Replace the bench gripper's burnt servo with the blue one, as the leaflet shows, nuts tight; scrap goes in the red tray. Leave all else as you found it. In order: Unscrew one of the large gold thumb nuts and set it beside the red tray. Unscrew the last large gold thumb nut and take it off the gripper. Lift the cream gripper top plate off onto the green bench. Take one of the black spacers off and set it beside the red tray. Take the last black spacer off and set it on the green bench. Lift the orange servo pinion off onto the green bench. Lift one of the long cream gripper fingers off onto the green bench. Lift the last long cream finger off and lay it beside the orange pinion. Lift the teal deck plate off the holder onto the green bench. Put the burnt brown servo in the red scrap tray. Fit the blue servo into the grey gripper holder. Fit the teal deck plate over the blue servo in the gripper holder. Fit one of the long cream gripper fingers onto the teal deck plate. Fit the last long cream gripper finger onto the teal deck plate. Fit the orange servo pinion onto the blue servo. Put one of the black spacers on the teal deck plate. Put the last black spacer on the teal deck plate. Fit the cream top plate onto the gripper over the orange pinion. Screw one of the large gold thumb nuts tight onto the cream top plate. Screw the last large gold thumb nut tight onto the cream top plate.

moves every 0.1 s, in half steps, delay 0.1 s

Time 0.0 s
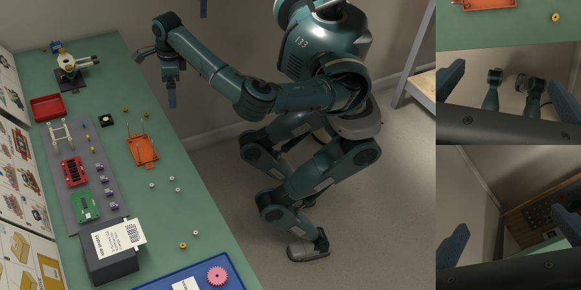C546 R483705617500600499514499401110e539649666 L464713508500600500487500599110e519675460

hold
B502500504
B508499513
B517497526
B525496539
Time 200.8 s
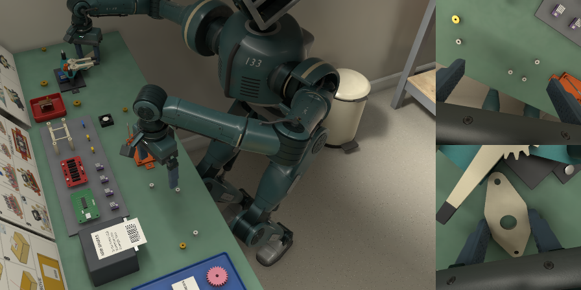C546 R381751600500600498401500515051e441716639 L462713434500600500433500574110e535675425

R504466527e504496504
R503454530
R502446526
R501436516e489470500
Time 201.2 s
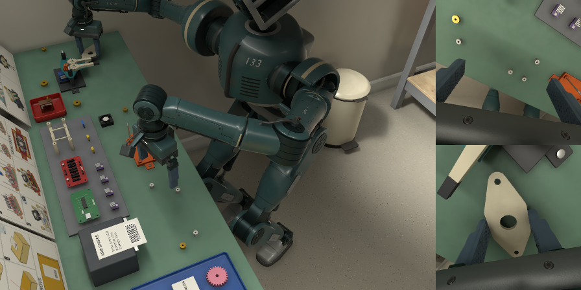C546 R381745604499600498401500515051e442716640 L462713434500600500433500574110e535675425

R498428504e487442504
R493432484501492499500e482438498
R487446460500480497500e467446482
R479462443500472500500
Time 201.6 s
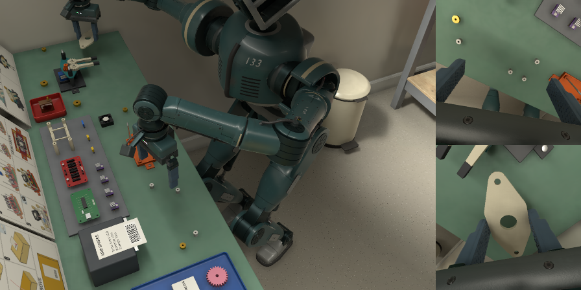C546 R381730605500600498401500513051e439707640 L462713434500600500433500574110e535675425

R476482434499468501500
R476496431499466501500
R475500433500466500500
R475498433500466500500
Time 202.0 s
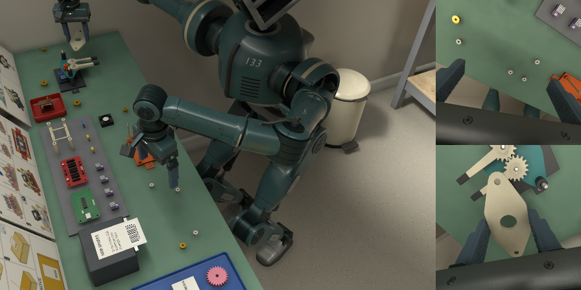C546 R376725592500600498401500489051e432697634 L462713434500600500433500574110e535675425

R475498433499466501500e471454461
R478502439499468501500
R482508451499476501500
R490516469500484500500
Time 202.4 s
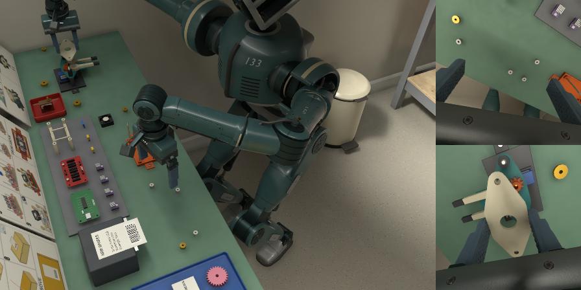C546 R371724577500600498407500464051e425688625 L462713434500600500433500574110e535675425

R495516486
R500510497
R501506501499500501500e506494506
Re503492503
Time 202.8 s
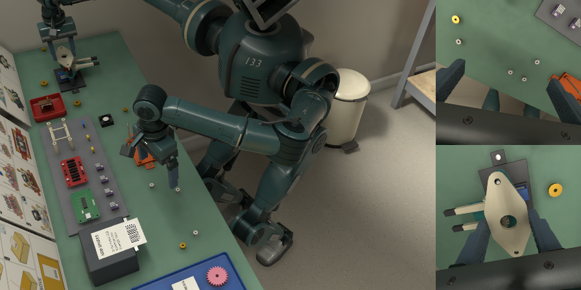C546 R369728573500600498410500457051e423686622 L462713434500600500433500574110e535675425

hold
hold
R499500501
hold
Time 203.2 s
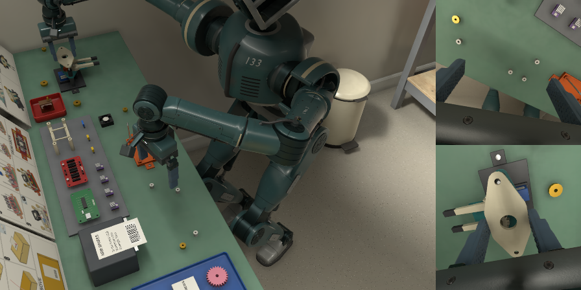C546 R369728573500600498410499457051e424685623 L462713434500600500433500574110e535675425

R499500501
R500502503
R498504504
R499508501
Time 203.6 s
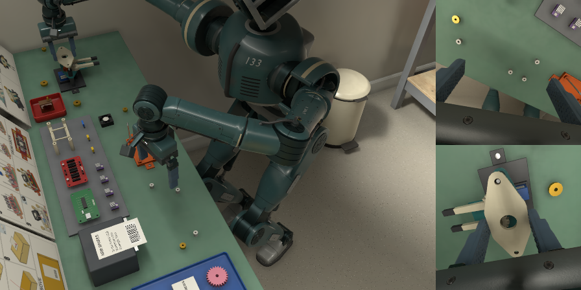C546 R369728573500600498410499457051e424686623 L462713434500600500433500574110e535675425

R500512500501500499500
R500512500
R500510500
R500510500
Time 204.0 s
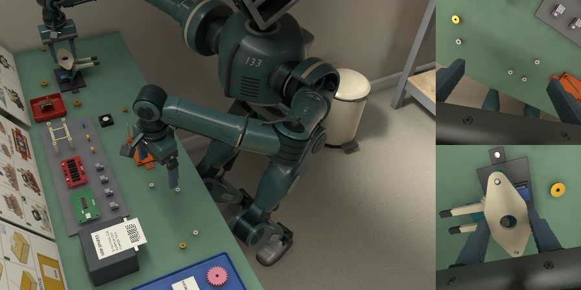C546 R369730573500600499410500457051e424686623 L462713434500600500433500574110e535675425

R500512500
R500512500
R500500500
hold
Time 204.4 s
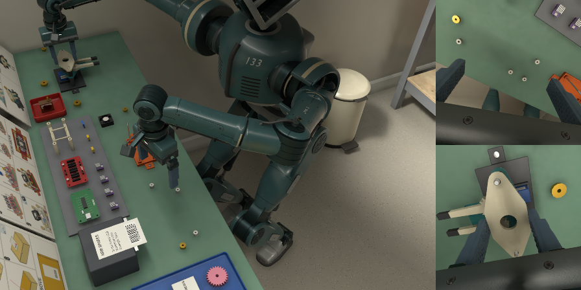C546 R369732573500600499410499457051e424686623 L462713434500600500433500574110e535674425

hold
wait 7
R501502499
hold
hold
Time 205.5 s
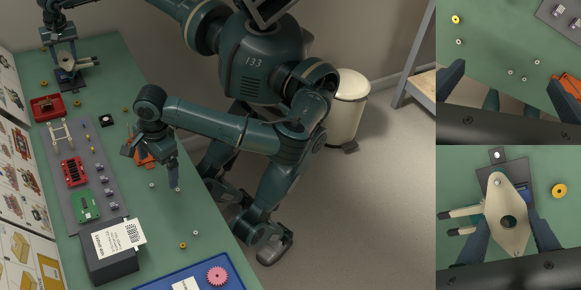C546 R369732573500600498410500457051e424686623 L462713434500600500433500574110e535675425

R500504500
R500506500
R500506500
hold
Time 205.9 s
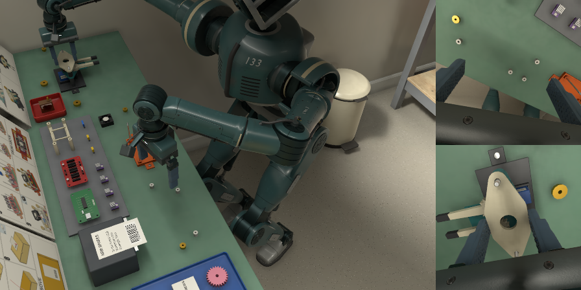C546 R369733573500600498410500457051e424686623 L462713434500600500433500574110e535675425

hold
R501502501500500500511
hold
R499502501
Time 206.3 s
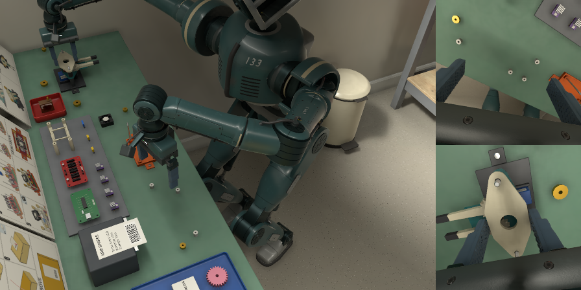C546 R369733573501600498410500457054e424687623 L462713434500600500433500574110e535675425

hold
R500490497500498500500
R502468496500496500500
R508456479500480500469
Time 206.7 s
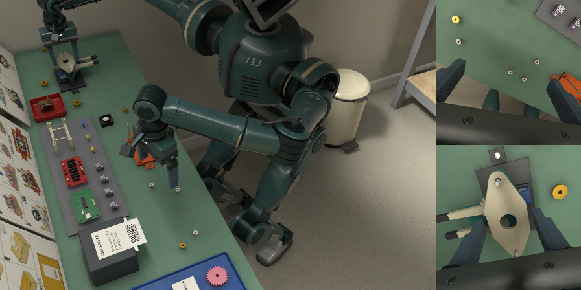C546 R369732573501600498410500457062e424686623 L462713434500600500433500574110e535675425

R518464452500454500500
R527484430500432500500
R531504419500422500500
R531518419500418500500e483486464
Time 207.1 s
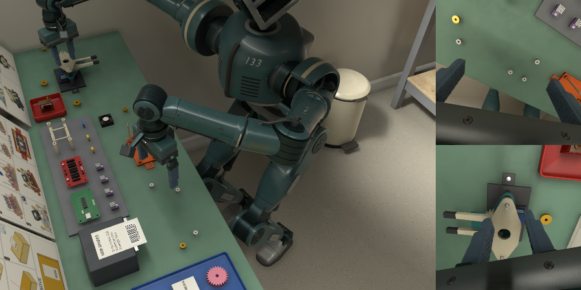C546 R373725564500600498428499431041e422681619 L462713434500600500433500574110e535675425

R532524417499418501500e483486461
R530532422499422501500e486478459
R529546429500430500500e487474454
R521558447499448499500e488484461
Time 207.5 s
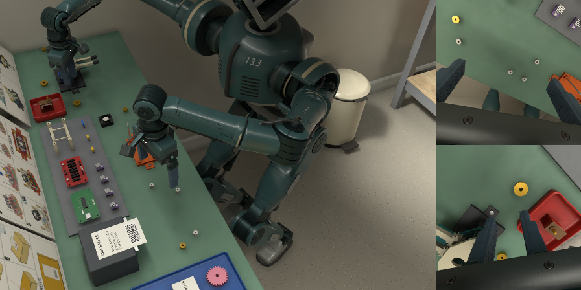C546 R380732544500600499488499401031e419677610 L462713434500600500433500574110e535674425

R511558473499472499500e492500480
R503550492499490501500e496500490
R500532497499498501500e500496494
R500516500e500496497
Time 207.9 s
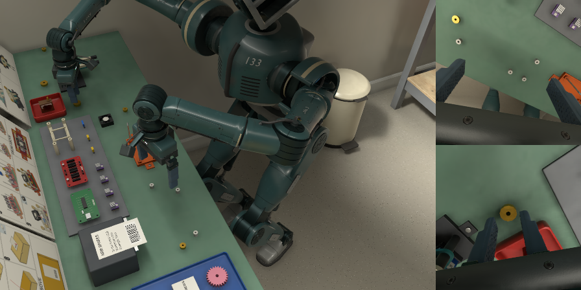C546 R383743538500600499507499400031e417675604 L462713434500600500433500574110e535674425

hold
hold
hold
hold
R500510500500502500500
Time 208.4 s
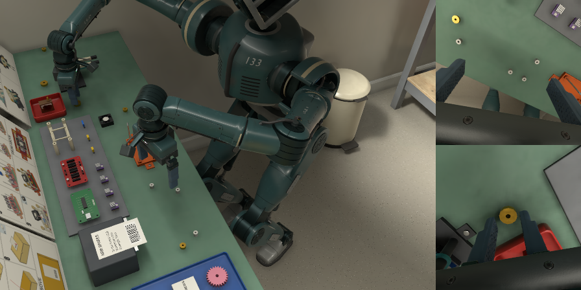C546 R383745538500600498507498400031e417674603 L462713434500600500433500574110e535674425

R503522500500504500500
R503524500
R500518500e500498497
R499510501e500494494
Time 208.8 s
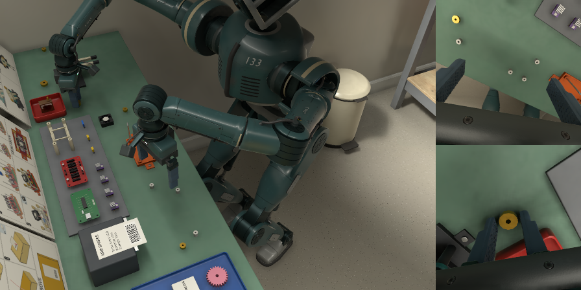C546 R383748538500600498506498400031e416675603 L462713434500600500433500574110e535674425

hold
R500500500
R500500500500500500481
hold
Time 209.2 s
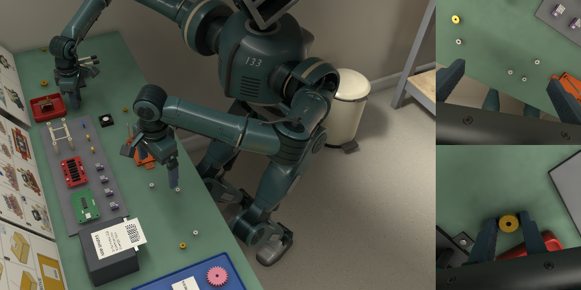C546 R383749538500600498506498400031e416674602 L462713434500600500433500574110e535674425

hold
hold
hold
hold
R500476503
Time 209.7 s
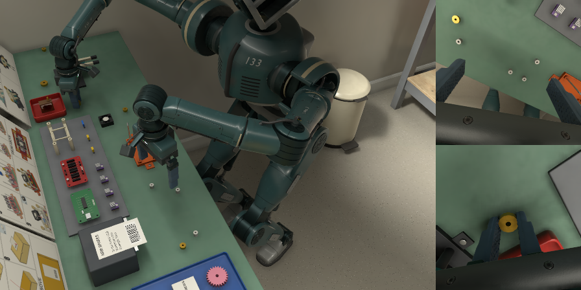C546 R383749538500600498506498400023e416674602 L462713434500600500433500574110e535674425

R498452507500498500500
R492432518500490500500
R485424536500482500500
R480428555500476500500
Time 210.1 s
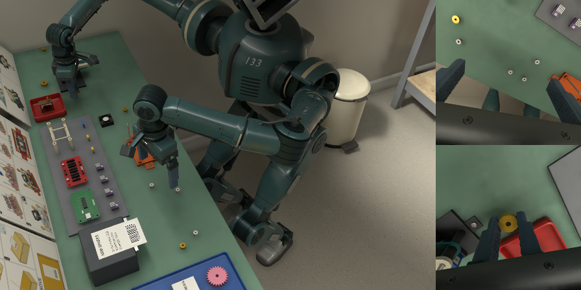C546 R382738541500600498511498401023e418672605 L462713434500600500433500574110e535674425

R478440564501470499500
R476446567501468499500
R476452564500470500500
R483480552501476501500e508520526
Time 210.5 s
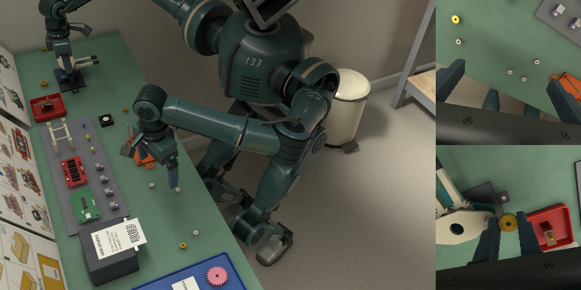C546 R377725555500600497533497406023e422673614 L462713434500600500433500574110e535675425

R488508534503484500500e504524518
R493520515503492500500e501516510
R498516504e500506503
Re501500501
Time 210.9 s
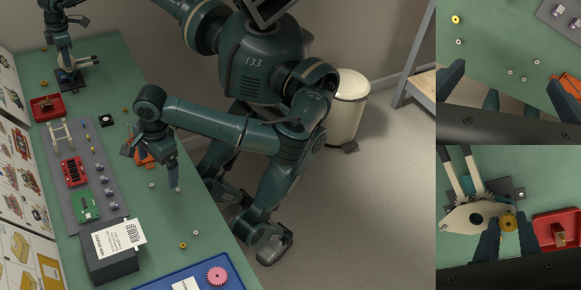C546 R375726562500600498542498409023e423677619 L462713434500600500433500574110e535674425

R500502500
hold
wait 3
R500502497
R502506496
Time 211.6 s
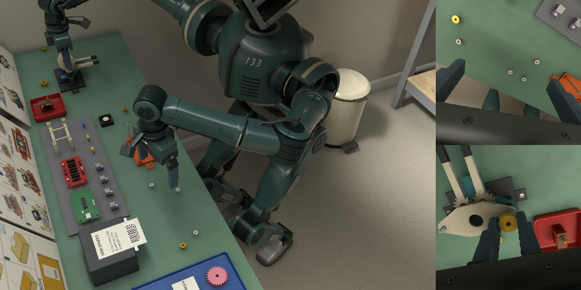C546 R375727562500600498542499409023e423677619 L462713434500600500433500574110e535675425

R501508499
R500510500
R500512500
R500512500
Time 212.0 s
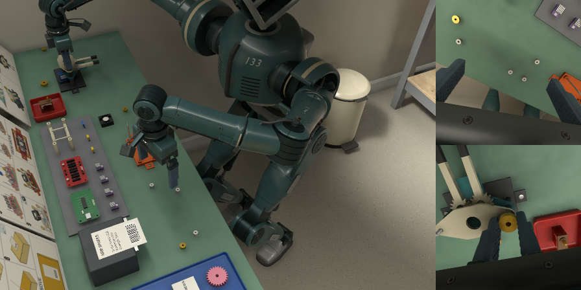C546 R375728561500600499542499409023e423677619 L462713434500600500433500574110e535675425

R500508500
R500506500
hold
R501504499
hold
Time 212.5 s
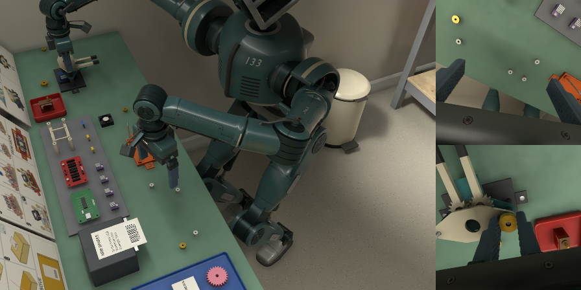C546 R375730561500600499542499409022e423678619 L462713434500600500433500574110e535675425

hold
R500504500500546500500
R500504500500592500500
R500504500500608500500
R500504500500610500500e500500500
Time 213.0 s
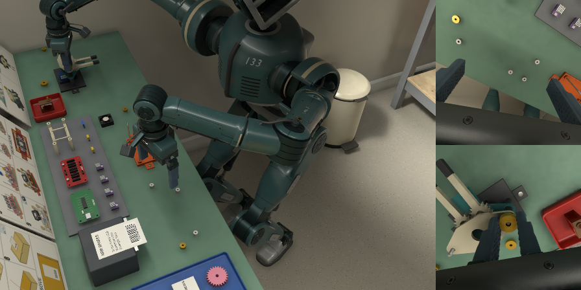C546 R375730561500600499500499400022e423677619 L462713434500600500433500574110e535675425

R500504500500612500500
R500504500500612500500
R500504500500610500500
R500504500500610500500
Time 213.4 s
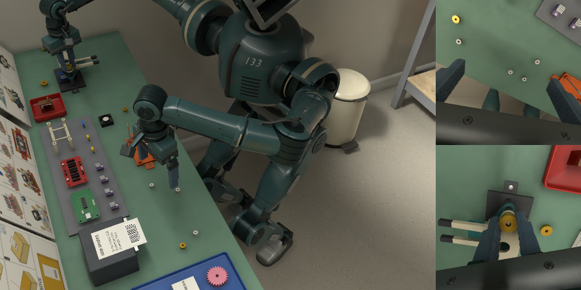C546 R375730561500600499426499433022e423676618 L462713434500600500433500574110e535675425

R500504500500612500500e500500500
R500504500500612500500
R501504501500610500500
R501504501500610500500
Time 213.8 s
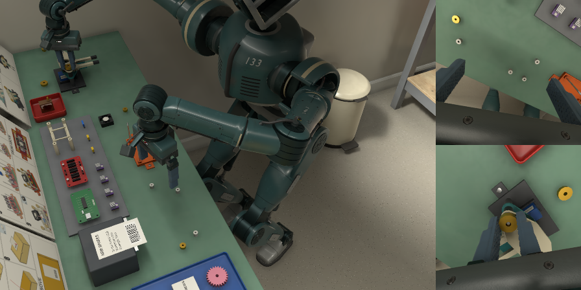C546 R375730561500600498400500509022e424675618 L462713434500600500433500574110e535675425

R501504501500612500500
R501504501500610500500e500498500
R501504501500610500500
R501504501500610500500
